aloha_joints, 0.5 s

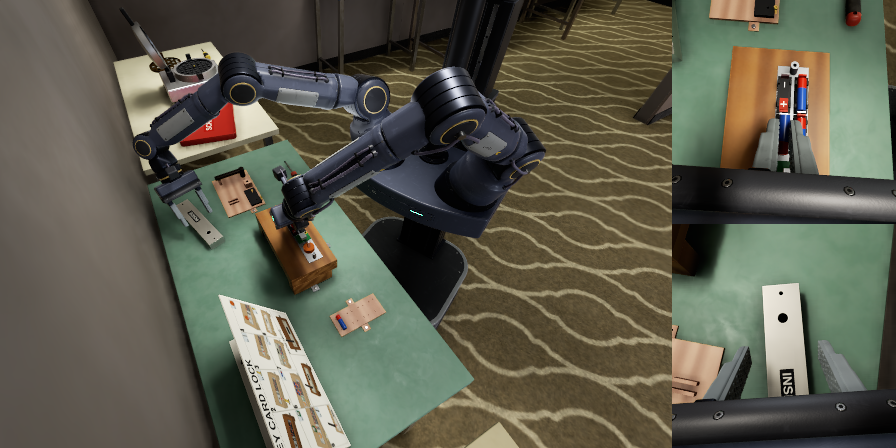R joints 26 62 -34 50 41 81 43, 532 -464 59, 8 51 -85, 99 -15 1, 66. L joints -30 62 6 81 14 44 89, 414 -190 118, -23 -47 -85, -90 43 1, 10. Torso joints 435. Base. Camera 805 263 783, -51 -40 -76, -60 80 -1
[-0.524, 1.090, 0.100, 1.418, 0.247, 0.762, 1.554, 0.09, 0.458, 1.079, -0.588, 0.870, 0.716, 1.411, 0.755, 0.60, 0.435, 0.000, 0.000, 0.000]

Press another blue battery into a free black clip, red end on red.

[-0.524, 1.096, 0.101, 1.440, 0.256, 0.716, 1.561, 0.00, 0.458, 1.080, -0.588, 0.870, 0.717, 1.411, 0.755, 0.60, 0.435, 0.000, 0.000, 0.000]
